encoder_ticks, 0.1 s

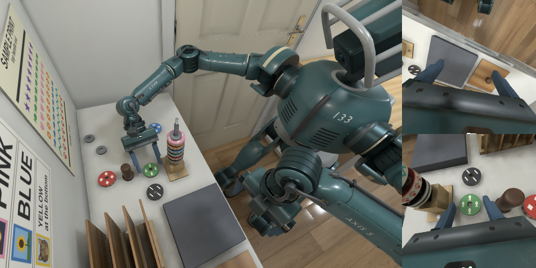R joints 82 52 -93 69 -46 66 -79, 557 -238 31, 7 71 -70, 99 -11 -2, 63. L joints 105 29 -88 99 105 -97 71, 435 84 167, 0 0 -100, 0 100 0, 110. Torso joints 266. Base. Camera 680 88 637, -46 -44 -77, -79 60 13
2982,2634,990,2838,1527,2798,1148,63,3244,2373,1044,3173,3238,947,2860,110,266,0,0,2048

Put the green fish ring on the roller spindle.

2970,2625,989,2838,1522,2781,1144,63,3244,2373,1044,3173,3238,947,2861,110,266,0,0,2048
